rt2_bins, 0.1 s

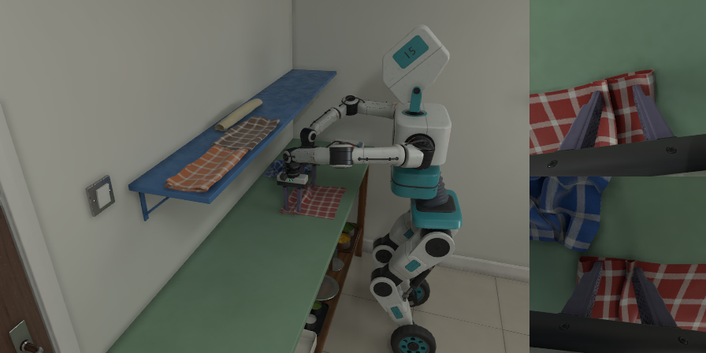R 525 -59 16, 0 0 -100, -99 11 0, 45. L 551 188 16, 0 0 -100, 99 -11 0, 45. Base. Camera 207 1810 999, 25 -86 -44, -96 -26 -4

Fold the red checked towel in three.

0 128 128 128 128 128 128 165 128 128 128 128 128 128 166 128 128 128
